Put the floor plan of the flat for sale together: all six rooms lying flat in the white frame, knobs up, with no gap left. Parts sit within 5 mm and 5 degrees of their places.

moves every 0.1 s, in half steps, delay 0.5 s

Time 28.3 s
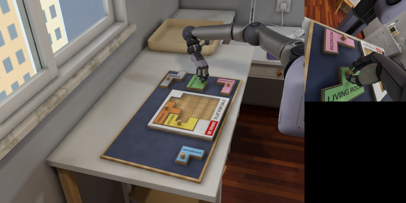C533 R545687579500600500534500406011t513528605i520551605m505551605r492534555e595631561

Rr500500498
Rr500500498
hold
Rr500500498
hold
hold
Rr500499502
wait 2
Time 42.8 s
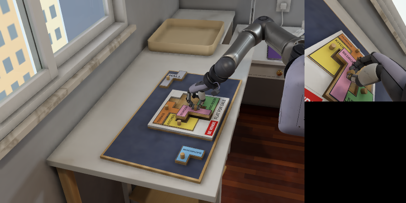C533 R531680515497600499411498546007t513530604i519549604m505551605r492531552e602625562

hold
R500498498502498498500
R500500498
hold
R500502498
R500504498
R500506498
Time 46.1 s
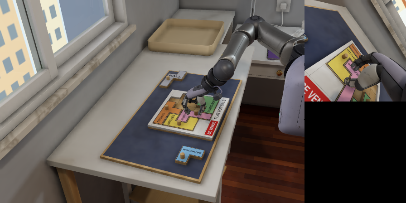C533 R527678499500600501404500528029t513519604i520561605m505560605r492534555e585623556

R470518397500468500500
R480520432500478502500
R489518461
R497512482
hold
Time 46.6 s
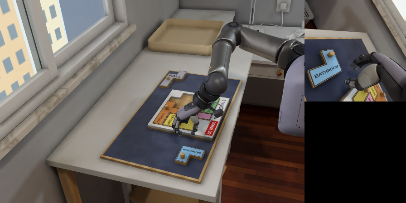C533 R518678472500600501400500499030t512519604i520561605m505561605r492534555e567622543

hold
hold
hold
hold
hold
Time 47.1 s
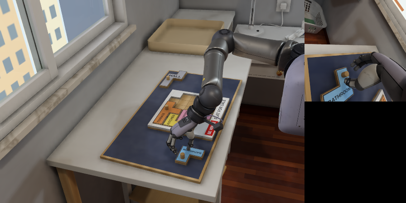C533 R514682457500600501401500483030t512519604i520561605m505561605r492534555e559624533

hold
R502500500
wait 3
R500514498t500503500i500495500m500496500
R500526498t500511500i500487500m500489500
R500530498m500489501
R500524498t500509500i499493499m500495500
Rt500503501i499497500m500496500
R500506500t500501499i499497499m500498498
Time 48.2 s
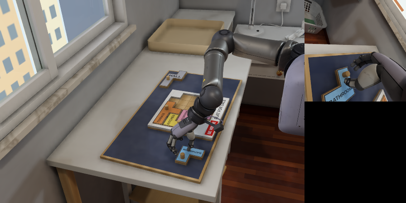C533 R514682458500600501401500484029t512519604i520561605m505560605r492534555e559624533

Rt501507497i499494498m500495498r500500498
Rt501513495i499492497m500493497
Rt502514495r500500497
Rt501514495i499493498
Rt501514495m499494498r500500498
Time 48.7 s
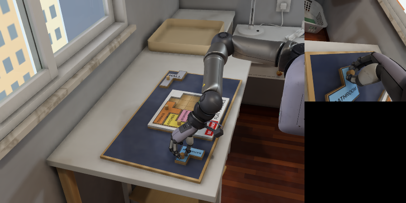C533 R514687457500600501401500483010t512527605i520550606m505551606r492534555e558627533

Rr500500498
Rr500500498
hold
Rr500500498
hold
Rr500499501
hold
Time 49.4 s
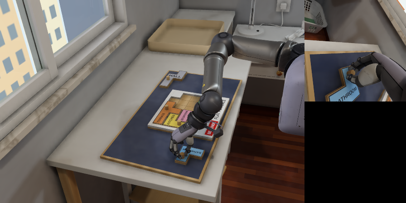C533 R514687458500600501401500484007t513529604i520547605m505549605r492534551e558627533

hold
Rr500499501
Rr500499501
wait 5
R500484498500500498500
R500466500
R502444512502506498500e507474507
R505434530504516497500
R509442563505532495500
R512458597505548495500
R516478631503564495500e555484560
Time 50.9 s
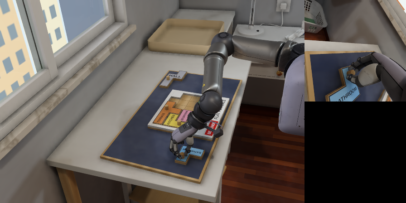C533 R514687458500600501401500484007t512529604i520547605m505549605r492532552e558627533

R518490655504576497500e567496570
R520496669502584498500e575504570
R521498673502586498500e578502566
R521498675502586500500e581502561
R521498675502586500500e580504553
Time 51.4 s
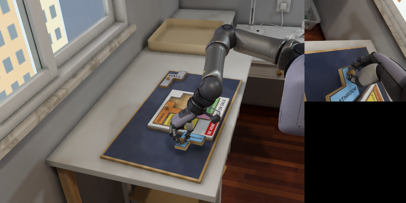C533 R515676466503600502400503498007t512529604i520547605m505549605r492532552e562620537

R521498675502588500500e579510549
R521500675500588500500
R521502671502586500500
R520504665502582500500
R518512641502570500500
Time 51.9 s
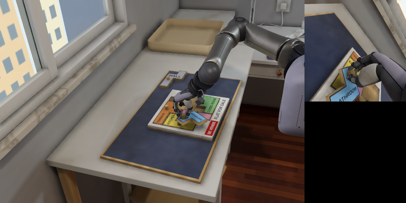C533 R519675499505600501414504551007t512529604i520547605m505549605r492532552e577620551

R515518611502556500500e531516513
R510522573502536500500
R507522539502520500500
R503514516
hold
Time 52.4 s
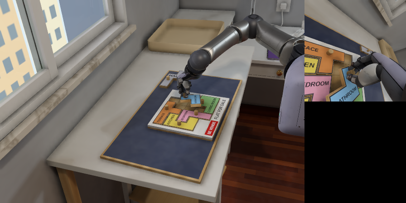C533 R523676538505600497463504593007t512529604i520547605m505549605r492532552e593622559

hold
hold
hold
hold
hold
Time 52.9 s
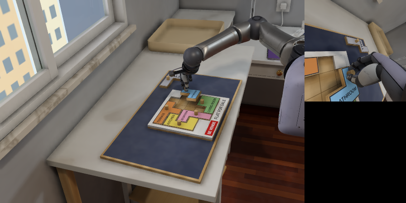C533 R525680550504600497484503599007t512529604i520547605m505549605r492532552e595624560

R499498496
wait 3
R501500496504502499500
R501504494508502501500
R501506494514502502500
R499508494514502502500
hold
hold
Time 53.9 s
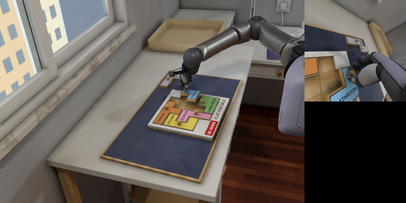C533 R524680550504600497484503599007t512529604i520547605m505549605r492532552e595624560

R502500498502500500500
R502498498502500500500
hold
hold
R500498498
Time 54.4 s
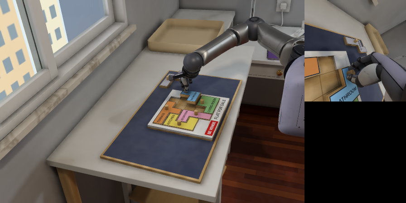C533 R524681550503600505485496599007t512529604i520547605m505549605r492532552e592624559

R500500498502500500500
R500502500
hold
R502504498
R502506498
R502508498
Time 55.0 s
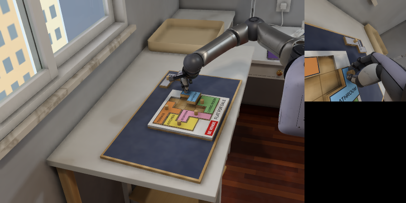C533 R525681550504600506485495599007t512529604i520547605m505549605r492532552e592624559

R502510500500498500500
R502512502
R502512502
R502510500
hold
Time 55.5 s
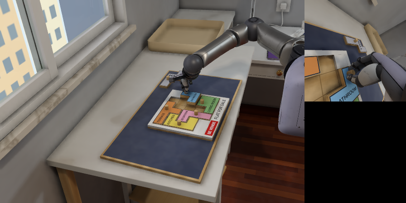C533 R525683550504600506485494599007t512529604i520547605m505549605r492532552e592625559

hold
hold
hold
Rt501508498i499496499m500496499r500499501
R502498498t500501500i500499500m500499500r500499500
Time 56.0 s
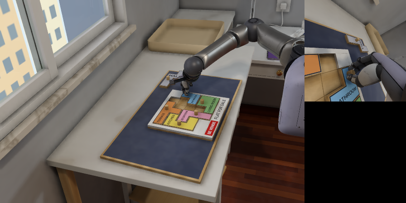C533 R525685550504600506484494599007t512529604i520547605m505549605r492532552e592626559

R502496498t500499500i500501500m500501500r500501500
R502494498t500498500i500503500m500503500r500501499
R500486498t500497500i500504500m500504500
R500478500498500502500t500494500i501509500m500507500r500500501
R495466509496500503500t500491500i500511499m500509499r500501502
R490462524494500503500t500494500r500501503
R478466552492500503500i499505500m501504500
R465476579492500503500r500501502
R453486605493498505500e502504502
R444494623t501499500e489508498
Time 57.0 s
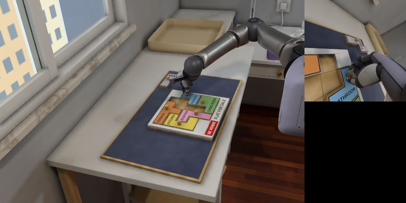C533 R525684550503600506484494599016t512525604i521552606m505554606r492532552e592625560

R441500632e479512493
R443504629
R450510612
R460516590
R474518559
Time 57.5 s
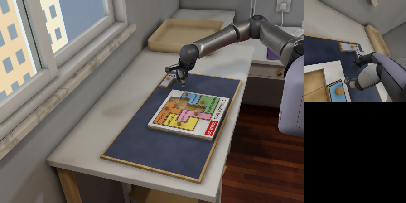C533 R519678564501600501484500599030t512519604i520561605m506561605r492534555e595624560

R485518531
hold
R498506502
hold
hold
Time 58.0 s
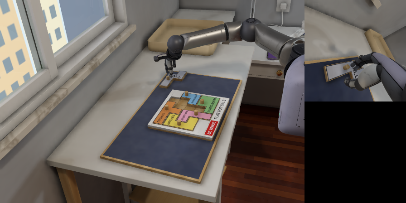C533 R509679586501600500484500599030t513518604i520561605m506561605r492534555e589625558

hold
hold
R502512498t500507501i500491500m500491500
R502526498t500511501i500488500m500487500
R502530498t500511500i500488500
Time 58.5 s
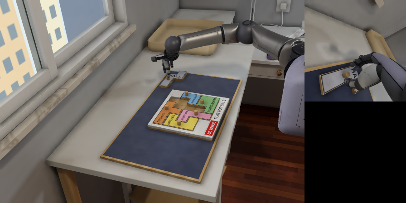C533 R507682590500600500484500599030t513518604i520561605m506561605r492534555e586626557

R502524498t500506500
Rt500502499i499499499m500499499
Rt500507498i499498499m499497498r500500499
Rt501513495i499496498m499494497r500500497
Rt501510497m500495498
Rt501510497i499495499m500494498
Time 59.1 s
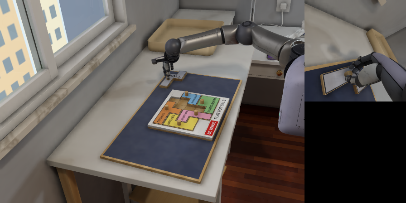C533 R507686590500600500484500599010t513527605i520550606m506550606r492534555e586628557

Rr500500498
Rt500511497r500500498
Rt500512496i499494498m500494497r500500498
Rt501514495i499494497m500493497r500500498
Rr500500498
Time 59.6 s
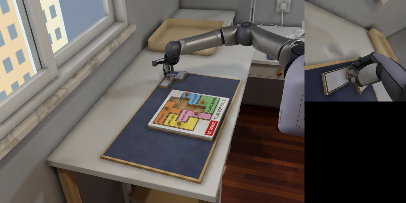C533 R507687590500600501484500599008t513529604i520549605m505549605r492534553e586628557

Rt500510497i499496499m500495498r500500498
Ri499496499r500501498
Rr499499502
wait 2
Rr500499502
hold
Rr501499501
hold
